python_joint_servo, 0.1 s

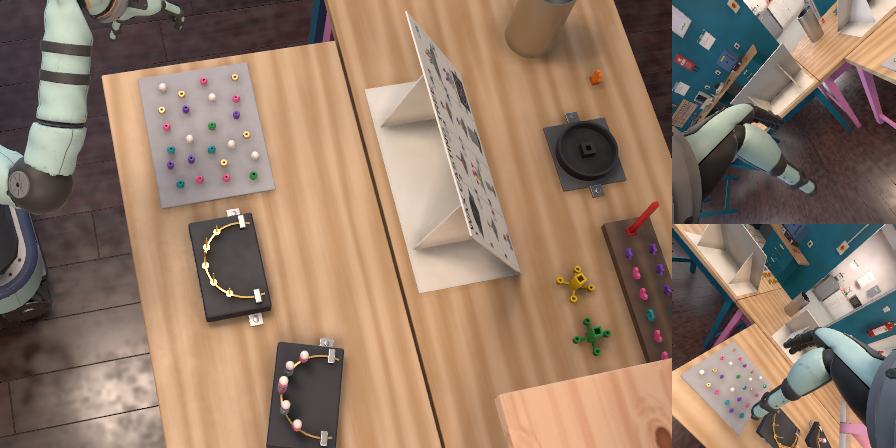R joints 120 72 -54 97 134 -128 97, 520 -207 350, 0 0 -100, 100 0 0, 81, tips 13 -10 103, 20 89 104, 5 90 105. L joints 109 75 -45 104 131 -128 99, 513 226 314, 0 0 -100, -100 0 0, 81, tips 13 10 103, 18 -89 104, 3 -90 105. Torso joints 161. Base. Camera 340 -1144 1874, 21 32 -92, 93 -34 9
right.servo_j([2.091, 1.257, -0.943, 1.684, 2.331, -2.231, 1.699])
right.gripper.move(0.081)
right.move_thumb(0.013, -0.010, 0.103)
right.move_index(0.020, 0.089, 0.104)
right.move_middle(0.005, 0.090, 0.105)
left.servo_j([1.894, 1.315, -0.787, 1.818, 2.290, -2.232, 1.719])
left.gripper.move(0.081)
left.move_thumb(0.013, 0.010, 0.103)
left.move_index(0.018, -0.089, 0.104)
left.move_middle(0.003, -0.090, 0.105)
torso.move(0.161)
base.move(0.000, 0.000, 0.000)

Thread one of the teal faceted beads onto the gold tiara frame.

right.servo_j([2.067, 1.265, -0.935, 1.697, 2.312, -2.213, 1.687])
right.move_thumb(0.013, -0.009, 0.103)
right.move_index(0.020, 0.086, 0.105)
right.move_middle(0.005, 0.089, 0.105)
left.servo_j([1.895, 1.314, -0.788, 1.817, 2.290, -2.233, 1.720])
